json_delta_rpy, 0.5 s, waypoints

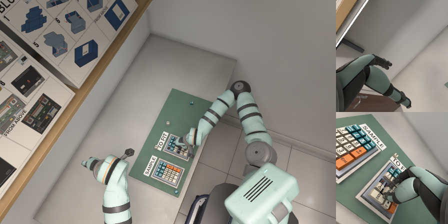R 383 -237 902, -23 0 -97, 97 -3 -23, 5, tips 13 28 105, 13 53 105, 6 37 59. L 568 70 1302, 0 0 -100, -100 0 0, 81, tips 13 10 103, 18 -89 104, 3 -90 105. Base. Camera 262 160 2113, 20 -41 -89, -92 -40 -3

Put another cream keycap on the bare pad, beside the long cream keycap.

{"right": {"position": {"x": -1.5, "y": 1.8, "z": -1.9}, "rotation": {"roll": 0.1, "pitch": -1.5, "yaw": -0.7}, "grip": 0.15, "thumb": {"thumb_x": -0.1, "thumb_y": -6.5, "thumb_z": 0.1}, "index": {"index_x": 0.0, "index_y": 5.6, "index_z": 0.2}, "middle": {"middle_x": 0.0, "middle_y": 0.0, "middle_z": -0.2}}, "left": {"position": {"x": -0.1, "y": -0.2, "z": 0.1}}, "base": {"forward": -0.1, "left": 0.0, "turn_left": 0.0}}
